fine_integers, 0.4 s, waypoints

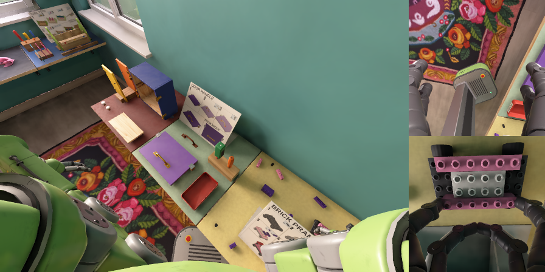R 158 -551 56, 0 0 -100, -63 -77 0, 88, tips 18 -49 146, 18 55 146, -18 5 139, -18 -5 140. L 268 551 328, 0 0 -100, 90 -44 0, 126, tips 18 74 147, 18 -74 147, -18 -74 147, -18 74 147. Base. Camera 102 7 956, 56 4 -82, 8 -100 0
15825,-55059,5574,29549,-10583,-58,8816,1824,-4906,14627,1842,5510,14637,-1842,495,13936,-1842,-466,13970,26819,55091,32783,26648,16607,-22,12610,1842,7400,14657,1842,-7408,14654,-1842,-7408,14654,-1842,7408,14654,0,0,0

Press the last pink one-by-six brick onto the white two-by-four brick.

15813,-54736,4748,29644,-10614,-356,7367,1835,-473,13545,1842,-917,12747,-1842,-2063,12256,-1842,2116,12181,26818,55100,32788,26655,16610,-24,12610,1842,7400,14657,1842,-7408,14654,-1842,-7408,14654,-1842,7408,14653,-13,1,0
